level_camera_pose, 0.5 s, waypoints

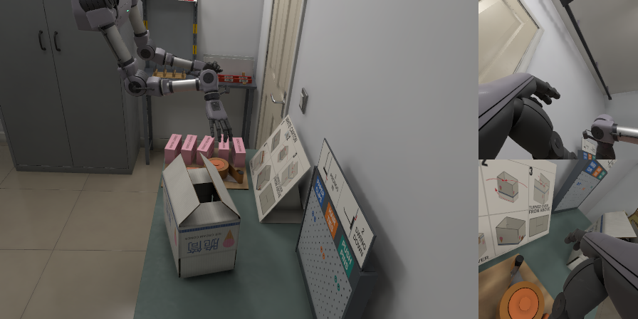R -20 747 1371, 0 100 0, 41 0 -91, 96, tips 15 -37 107, 29 132 105, 5 133 106, -19 133 102, -45 124 84. L -109 658 1813, 5 -1 -100, -50 87 -3, 96, tips 16 10 124, 26 -104 125, 5 -106 125, -16 -106 121, -40 -102 103. Base. Camera 1803, 4 53 84, 100 -8 0
R495687593500600500541500409096t500500500i500500500m500500500r500500500l500500500 L473665703505499400450587497096t500500500i500500500m500500500r500500500l500500500 B500500500

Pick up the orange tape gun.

R495715593500600500541500409096t500512509i498487512m500486512r502487512l502489511 L473665703505499400450587497066t499485501i499516501m500520501r502519500l503516506
